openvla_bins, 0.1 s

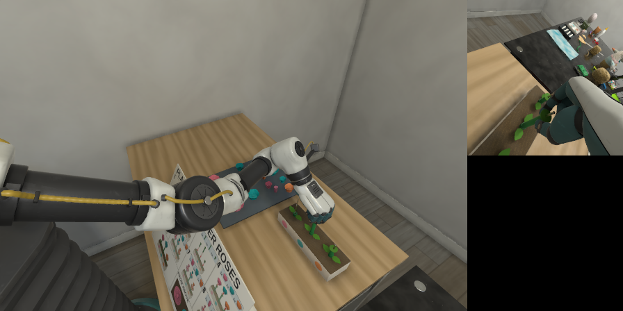R 241 185 650, 8 80 60, 64 42 -64, 0, tips 16 36 124, 16 57 125, 6 44 64, -10 42 57, -22 42 52. Base. Camera 697, -5 -77 -63

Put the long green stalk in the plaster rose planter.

128 128 128 128 128 128 1 128 126 128 128 130 128 128 128 128 128 128 128 128 128 128 128 128 128
